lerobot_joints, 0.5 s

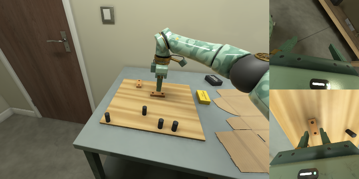R joints 114 28 -95 54 -121 114 103, 675 -257 917, 0 0 -100, -91 41 0, 38. L joints -1 25 -46 33 78 -77 44, -113 357 383, -86 -8 -51, -27 91 31, 110. Torso joints 187. Base. Head -14 34. Camera 222 -22 1237, 80 -20 -56, -25 -97 0
{"right_j1.pos": 114.3, "right_j2.pos": 27.5, "right_j3.pos": -95.0, "right_j4.pos": 54.2, "right_j5.pos": -121.0, "right_j6.pos": 114.4, "right_j7.pos": 102.8, "right_grip.pos": 35, "left_j1.pos": -0.6, "left_j2.pos": 24.8, "left_j3.pos": -46.4, "left_j4.pos": 33.2, "left_j5.pos": 77.7, "left_j6.pos": -76.9, "left_j7.pos": 43.8, "left_grip.pos": 100, "t1.pos": 187.4, "forward.pos": 0.0, "left.pos": 0.0, "turn_left.pos": 0.0, "pan.pos": -14.2, "tilt.pos": 34.3}

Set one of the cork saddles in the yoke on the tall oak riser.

{"right_j1.pos": 109.7, "right_j2.pos": 27.8, "right_j3.pos": -93.8, "right_j4.pos": 55.2, "right_j5.pos": -121.3, "right_j6.pos": 109.6, "right_j7.pos": 105.8, "right_grip.pos": 35, "left_j1.pos": -0.6, "left_j2.pos": 24.8, "left_j3.pos": -46.4, "left_j4.pos": 33.2, "left_j5.pos": 77.7, "left_j6.pos": -76.9, "left_j7.pos": 43.8, "left_grip.pos": 100, "t1.pos": 187.3, "forward.pos": 0.0, "left.pos": 0.0, "turn_left.pos": 0.0, "pan.pos": -14.2, "tilt.pos": 34.3}
